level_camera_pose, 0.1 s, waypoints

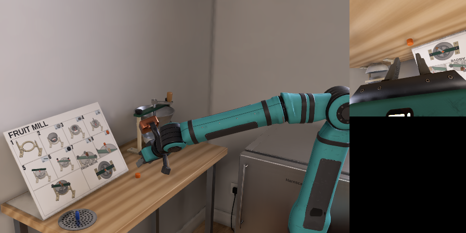R -109 619 1323, -48 67 56, -76 0 -65, 41. Camera 689, 0 31 95, 100 -1 0
R473655581452567556424500435041

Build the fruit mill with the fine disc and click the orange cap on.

R471658580440562550436500423041
